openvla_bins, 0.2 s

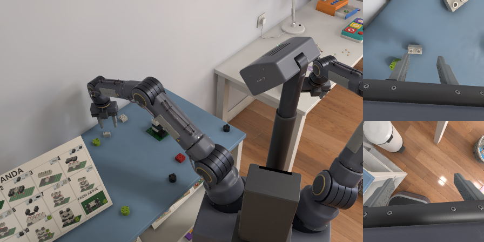R 521 -104 1517, 2 41 91, 100 -4 0, 110. L -328 17 1645, 5 71 70, 100 -8 1, 49. Base. Camera 1193, -3 -73 -68

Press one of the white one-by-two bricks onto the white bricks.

128 128 128 128 128 128 254 117 135 132 124 120 123 114 128 128 128
